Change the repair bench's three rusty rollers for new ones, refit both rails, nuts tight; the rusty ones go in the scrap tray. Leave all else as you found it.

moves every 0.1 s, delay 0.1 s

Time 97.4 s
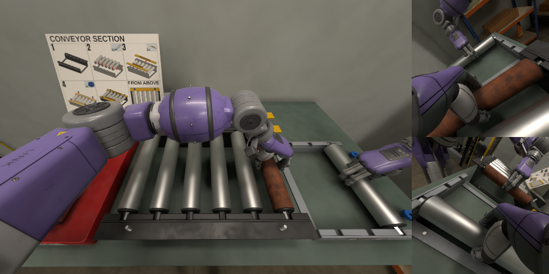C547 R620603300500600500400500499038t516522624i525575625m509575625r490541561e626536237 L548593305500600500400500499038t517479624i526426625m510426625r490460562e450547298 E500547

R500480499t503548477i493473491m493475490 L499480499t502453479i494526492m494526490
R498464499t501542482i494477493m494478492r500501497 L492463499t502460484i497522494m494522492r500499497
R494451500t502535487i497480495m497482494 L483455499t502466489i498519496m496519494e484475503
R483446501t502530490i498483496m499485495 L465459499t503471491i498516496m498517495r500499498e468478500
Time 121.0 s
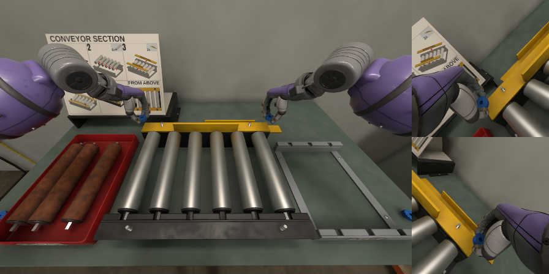C547 R553575344500600500470500595020t515529624i523564625m506564625r490543556e612538268 L448575343500600500472500404020t515471624i524436625m506437625r490458556e390541267 E500547

R477506504 L523506504
R491508501500499501500 L509509501500501500500
R498505500 L503505500
hold
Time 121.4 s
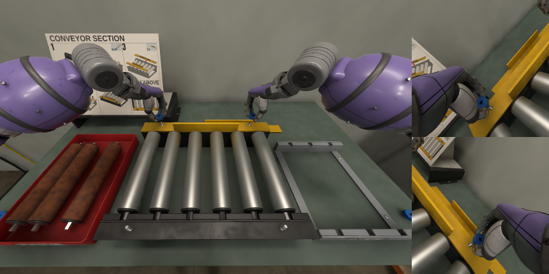C547 R541576346500600500465500594020t515529624i523564625m506564625r490543556e607540275 L459576346500600500467500406020t515471624i524436625m506437625r490458556e395543273 E500547

R500500500
hold
R500502500 L500502500
R499505499 L500505500
R499508499 L500507500
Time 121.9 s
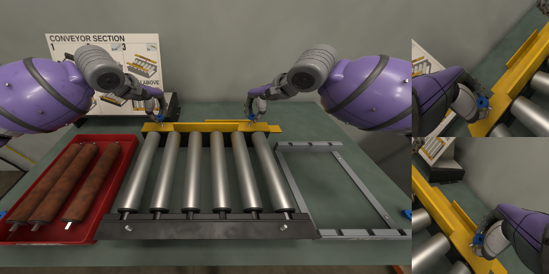C547 R541577346499600500465499594020t515529624i523564625m506564625r490543556e607541275 L459577346500600500467500406020t515471624i524436625m506437625r490458556e395543273 E500547

R499508500 L500508500
R500508500 L500507500
R500508500 L500507500
R500507500 L500507500
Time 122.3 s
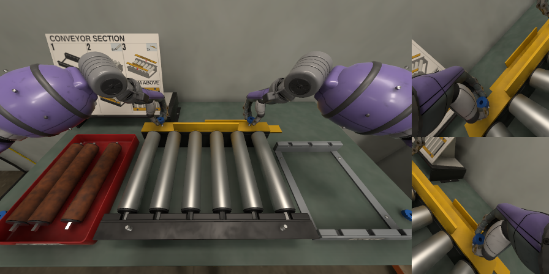C547 R541580346499600500465500594020t515529624i523564625m506564625r490543556e607542274 L459580346500600500467500406020t515471624i524436625m506437625r490458556e395544273 E500547

R500508500 L499507500
R500508500 L500505500
R501507500499500499500 L500503500
R501507500 Lt500483495i498511496r500499500
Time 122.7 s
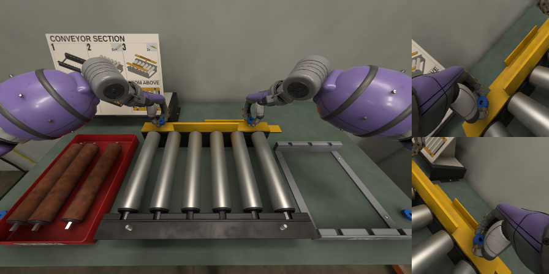C547 R541581347499600501465499594019t515528624i523562625m505563623r490543556e607543274 L459582346500600500467500406020t515471624i524436625m506436625r490458556e395545273 E500547

Ri499493498m501494499
hold
R501505500
R501501500
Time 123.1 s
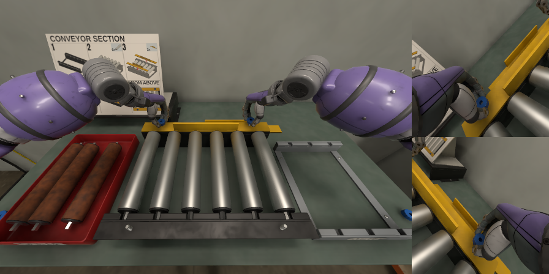C547 R541581347500600501465499594020t515528624i523562625m506563624r490543556e607543275 L459582346500600500467500406020t515471624i523436625m506436625r490457556e395545273 E500547

R501497500
R501493500
R501492500
hold
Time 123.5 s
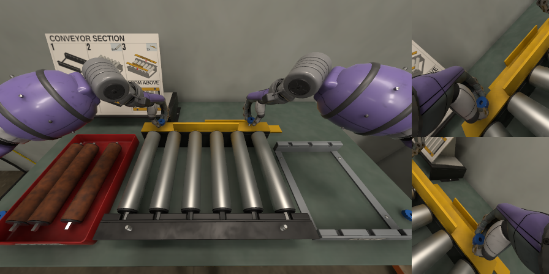C547 R541579346500600500465500594020t514529624i524563625m507565625r490543556e607542275 L459582346500600500467500406020t515471624i523437625m506437625r490457556e395545273 E500547

R500499500t502518494i498491497m499491496
hold
hold
R499502500
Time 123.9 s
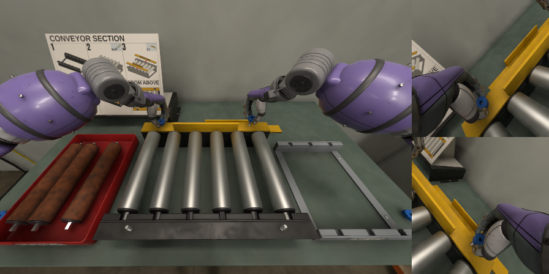C547 R541578346500600500465500594020t515529624i523563625m506564624r490543556e607542275 L459582346500600500467500406020t515471624i523437625m506436625r490457556e395545273 E500547

R498503500
R499505501
R499505502
R498503501
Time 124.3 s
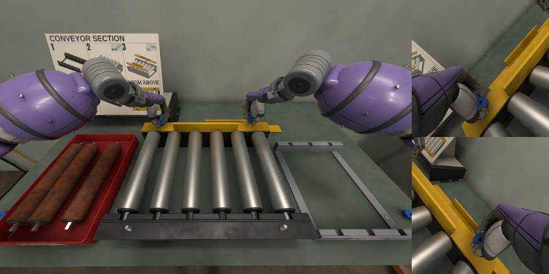C547 R541579347500600500465500594020t515529624i523563625m506564624r490543556e606542275 L459582346500600500467500406020t515471624i523436625m506436625r490457556e395545273 E500547

R497501499
R499500497
R501500496
R503500497
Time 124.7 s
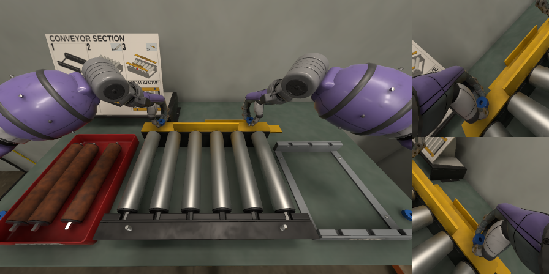C547 R540580346500600500465500594020t515529624i523563625m506564624r490543556e606543275 L459582346500600500467500406020t515471624i523437625m506436625r490457556e395545273 E500547

R503501499
R502501502
R501501504
R499501503
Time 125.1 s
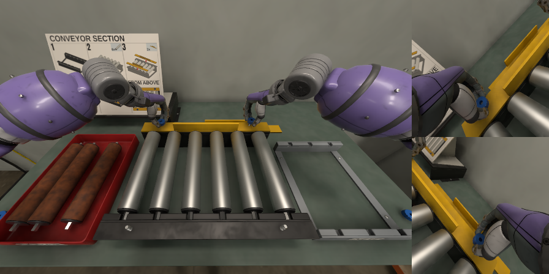C547 R541580346500600500465500594020t515529624i523563625m506564624r490543556e607543274 L459582346500600500467500406020t515471624i523436625m506436625r490457556e395545273 E500547

R498501502
R498503500
R499505498
R500505498
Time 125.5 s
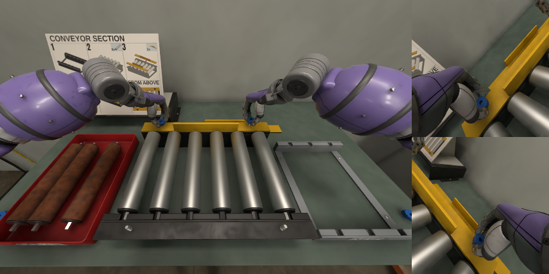C547 R541581347500600500465500594020t515529624i523563625m506564624r490543556e606543275 L459582346500600500467500406020t515471624i523436625m506437625r490457556e395545273 E500547

R500504499e501498499
R500503499
hold
hold
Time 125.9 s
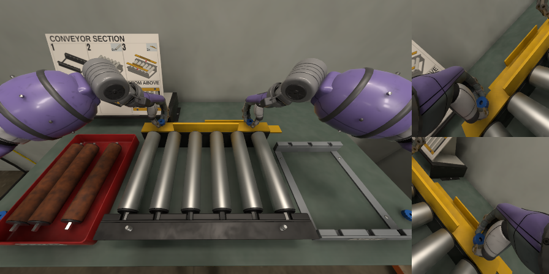C547 R541583346500600500465500594020t515529624i523564625m506565624r490543556e607543274 L459583346500600500467500406020t515471624i523437625m506437625r490457556e395545273 E500547

Rt501509498i500495499m500495499 Lt501491498i499505499m500505499
Rt500499500i500499500m500499500 Lt500501500i500501500m500501500
Ri500501500m500501500 Li500499500m500499500
Rt500498500i499501500m500501500 Lt500501500i500499500m500499500
Rt500498500i499502500m500502500 Lt500502500i500498500m500498500
Rt500497500i500502500m500502500 Lt500503500i500498500m500497500
Rt500492501i500509500m500509500r500499504 Lt500508500i500491499m500490499r500502504
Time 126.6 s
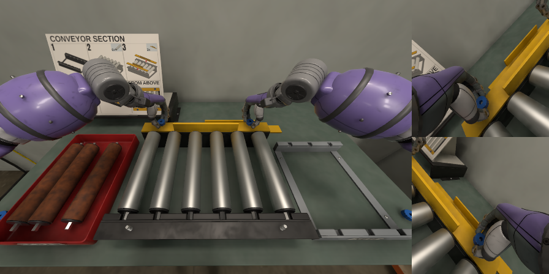C547 R541583346500600500465500594026t515527624i523567625m506568625r490543556e607543274 L459583346500600500467500406025t515474624i524433625m506434626r490457556e395545273 E500547

Rt500486501i501515500m500516500r500499505 Lt500513500i500485499m500485499r500501505
Rt500483500i501517500m500517500r500499505 Lt500517500i500482500m500483500r500501505
Rm500510500r500499505 Lt500512500r500501505
Ri500505500r500499504 Li500495500r500501504
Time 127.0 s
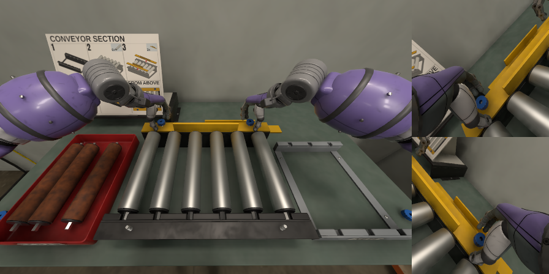C547 R541583346500600500465500594058t515511624i524583626m506585625r490542561e607543274 L459583346500600500467500406058t515489624i524416625m506417625r490458561e395545273 E500547

Rr500499504 Li500499500r500501504
Lt500502500
Rt500498501
R500500501
Rt501497501 L500500501501500500500
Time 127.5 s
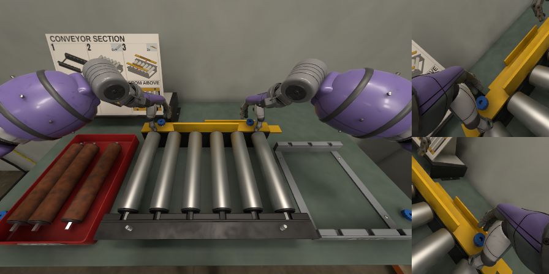C547 R541583346500600500465500594062t515509624i524586626m506586625r490541566e607543274 L459583346500600500467500406064t515492624i524414625m506414625r490460566e395545273 E500547

R500500501501500501500
R500500502502500501500t500497500 L501499502502500499500
R499499502503500501500t500498499 L501499502502500499500t500501501
R499499502503500501500 L501499502503500499500t500500501
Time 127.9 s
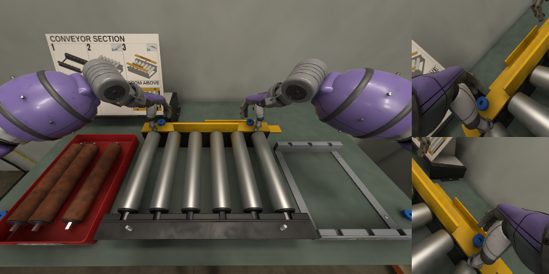C547 R541583347499600501465498594064t515507625i524586626m506586625r490541566e607543274 L459583346500600502467502406065t515493624i524414625m506414625r490460566e395546273 E500547

R499498503503500501500t500501500 L501499503503500499500t500499500
R499498503503500501500 L501499503503500499500
R499498503503500501500 L501499503503500499500
R500499503502500501500t500501500 L501499502502500499500
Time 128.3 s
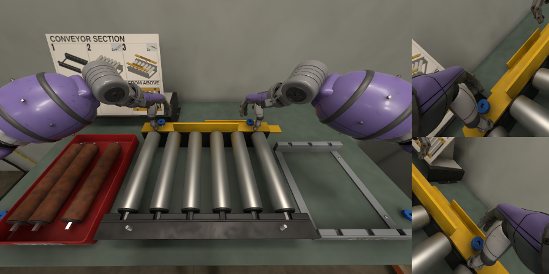C547 R540582348498600506465494593065t515506625i524586626m506586625r490541566e607544274 L460582348502600506467506406064t515492625i524414625m506414625r490460566e395546272 E500547

R500499502 L501499502501500499500
R500500501501500500500
L500500500501500500500
R500500500
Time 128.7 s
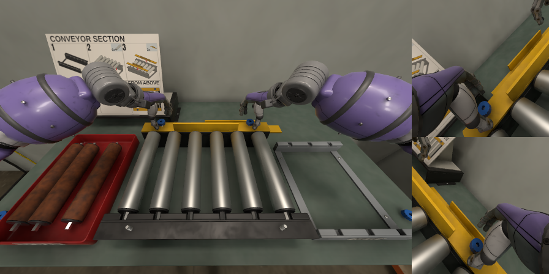C547 R540581349497600508465491593064t515507625i524586626m506586625r490541566e607544273 L460582348503600508467508406064t515492624i524414625m506414625r490460566e395546272 E500547

hold
R495500504 L498500507
R485499512 L496500518
R482500518 L497500524
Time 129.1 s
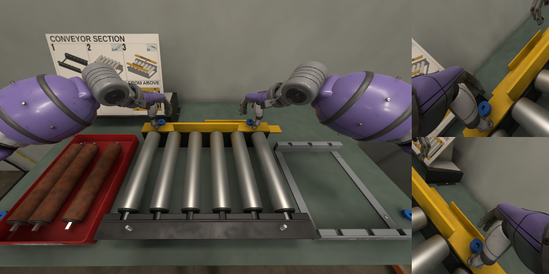C547 R539581350497600508465491593064t515507625i524586626m506586625r490541566e606544274 L460582349503600508467509406064t515492624i524414625m506414625r490460566e395547272 E500547

R486500520 L501500524
R495500520t499506500 L509499519
R505501519t497508500 L517500512t503492501
R514501513t495508500 L519500502t506492501
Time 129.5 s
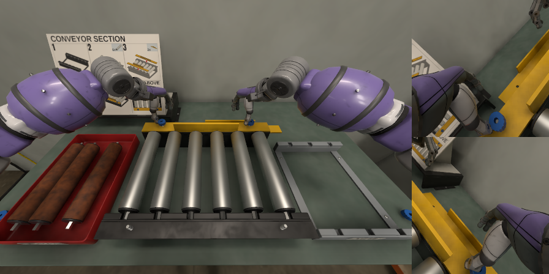C547 R534581357497600508465492593069t519503624i524586626m506586625r490541566e600545281 L460582358503600508467508406069t510498624i524414625m506414625r490460566e400547277 E500547

R520501504t493505500 L518500492t509494501e504499504
R519501493t494500500 L512501483t509499500
R514501484 L502502479t508504500
R504501481t499494500 L491502482t503506500
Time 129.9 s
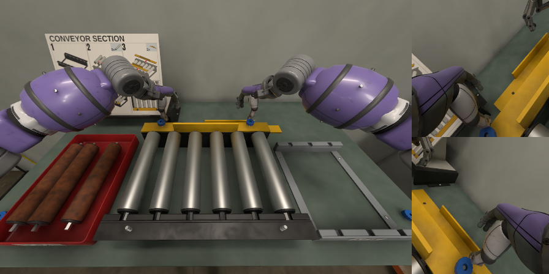C547 R539581359497600508465491593056t513515624i524586626m506586625r490541566e602544279 L466581357503600509467509406057t516485624i524414625m506414625r490460566e402547279 E500547

R495501481t502491500e508497493 L483501488t499508500
R487500487t504491500 L482500497t496507500
R481500495t508493500 L483501507t492507500
R481500505t510498500 L488501516t490503500
